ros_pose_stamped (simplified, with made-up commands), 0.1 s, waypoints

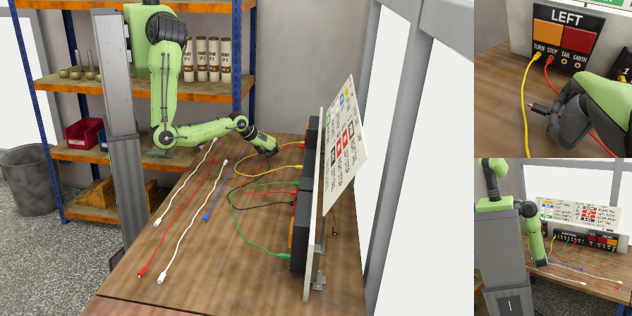R 441 -182 17, 23 33 -92, 84 -54 2, 0, tips 17 39 106, 19 54 107, 6 45 63, -11 43 56. Base. Camera -190 -1471 697, 32 84 -44, 93 -36 0
pose: {position: {x: 0.4412, y: -0.1818, z: 0.0172}, orientation: {x: -0.858, y: -0.471, z: -0.184, w: 0.091}}
gripper: {position: 0.0000}
thumb: {thumb_x: 0.0174, thumb_y: 0.0390, thumb_z: 0.1056}
index: {index_x: 0.0191, index_y: 0.0541, index_z: 0.1074}
middle: {middle_x: 0.0062, middle_y: 0.0450, middle_z: 0.0626}
ring: {ring_x: -0.0107, ring_y: 0.0434, ring_z: 0.0556}
base: {forward: 0.0000, left: 0.0000, turn_left: 0.000}

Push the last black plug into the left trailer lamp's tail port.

pose: {position: {x: 0.4392, y: -0.1843, z: 0.0311}, orientation: {x: -0.857, y: -0.472, z: -0.186, w: 0.087}}
thumb: {thumb_x: 0.0184, thumb_y: 0.0444, thumb_z: 0.1033}
index: {index_x: 0.0203, index_y: 0.0490, index_z: 0.1050}
middle: {middle_x: 0.0062, middle_y: 0.0443, middle_z: 0.0635}
ring: {ring_x: -0.0107, ring_y: 0.0427, ring_z: 0.0556}
base: {forward: 0.0000, left: 0.0000, turn_left: 0.001}
